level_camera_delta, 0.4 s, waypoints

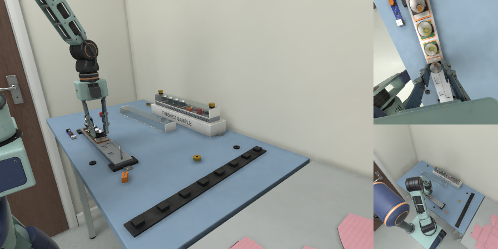R -340 292 787, 0 100 0, 79 0 61, 34. Base. Camera 355, -2 34 94, 100 4 0

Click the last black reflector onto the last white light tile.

R500508500500501500490
